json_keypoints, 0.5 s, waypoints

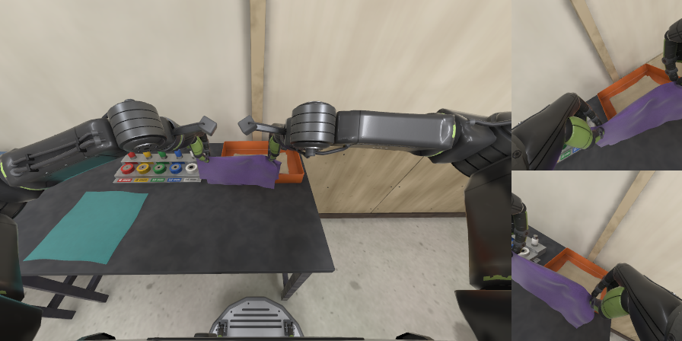R 472 -43 1074, 14 15 -98, 99 1 14, 0, tips 15 40 123, 16 55 124, 6 45 63, -10 43 56, -22 42 51. L 469 140 1073, 13 -15 -98, -99 1 -14, 0, tips 16 -39 123, 17 -53 124, 7 -45 63, -10 -43 56, -22 -42 51. Base. Head 0 46. Camera 104 1 1395, 69 0 -72, 0 -100 0
{"right": {"points": [454.8, -61.8, 1190.9, 461.8, -43.5, 1072.1, 481.6, -43.3, 1075.0], "thumb": [14.9, 40.5, 123.2], "index": [16.4, 54.5, 124.5], "middle": [6.5, 44.6, 62.9], "ring": [-9.9, 42.5, 55.9], "little": [-21.8, 41.7, 50.8]}, "left": {"points": [452.4, 157.7, 1190.6, 458.7, 140.2, 1071.6, 478.5, 140.0, 1074.3], "thumb": [15.5, -38.9, 123.2], "index": [16.8, -53.4, 123.6], "middle": [6.7, -45.2, 62.6], "ring": [-10.1, -42.6, 55.7], "little": [-22.0, -41.8, 50.8]}, "base": [0.0, 0.0, 0.000], "head": [-0.001, 0.801]}

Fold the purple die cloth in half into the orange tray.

{"right": {"points": [493.8, -117.8, 1190.8, 501.8, -99.5, 1072.0, 521.5, -99.3, 1075.0], "thumb": [15.7, 47.7, 120.7], "index": [17.6, 47.4, 121.9], "middle": [6.4, 44.4, 63.1], "ring": [-10.0, 42.7, 55.8], "little": [-20.7, 40.0, 51.8]}, "left": {"points": [491.6, 101.7, 1192.4, 498.7, 84.2, 1073.5, 518.5, 84.0, 1076.4], "thumb": [15.7, -45.0, 121.2], "index": [17.7, -48.8, 121.4], "middle": [6.6, -45.3, 62.6], "ring": [-10.3, -42.8, 55.6], "little": [-21.6, -41.8, 50.7]}, "base": [0.1, 0.1, 0.000]}
